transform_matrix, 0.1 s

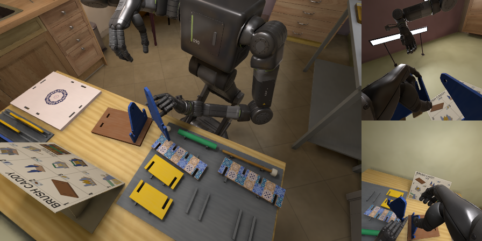R 391 -18 422, 7 30 -95, 100 2 8, 47, tips 15 16 124, 21 78 125, 4 77 125, -13 77 121, -28 80 110. L 409 12 189, 97 -25 -4, 1 19 -98, 47, tips 15 -5 125, 14 -89 126, 6 -45 63, -10 -43 56, -22 -41 51. Base. Camera 637 382 720, -42 -39 -82, -67 74 -1
right matrix: -0.038 0.997 0.067 0.391 0.954 0.016 0.301 -0.018 0.299 0.076 -0.951 0.422; gripper: 0.047; thumb: 0.015 0.016 0.124; index: 0.021 0.078 0.125; middle: 0.004 0.077 0.125; ring: -0.013 0.077 0.121; little: -0.028 0.080 0.110
left matrix: -0.249 0.008 0.969 0.409 -0.951 0.187 -0.246 0.012 -0.183 -0.982 -0.039 0.189; gripper: 0.047; thumb: 0.015 -0.005 0.125; index: 0.014 -0.089 0.126; middle: 0.006 -0.045 0.063; ring: -0.010 -0.043 0.056; little: -0.022 -0.041 0.051
base: 0.000 0.000 0.000

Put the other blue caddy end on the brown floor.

right matrix: 0.031 0.996 0.081 0.391 0.951 -0.054 0.304 -0.009 0.307 0.067 -0.949 0.392; thumb: 0.015 0.017 0.124; little: -0.028 0.080 0.109
left matrix: -0.244 0.067 0.968 0.391 -0.930 0.267 -0.253 -0.008 -0.276 -0.961 -0.003 0.183; gripper: 0.032; thumb: 0.016 -0.036 0.121; index: 0.017 -0.059 0.123; ring: -0.011 -0.043 0.056; little: -0.021 -0.041 0.051
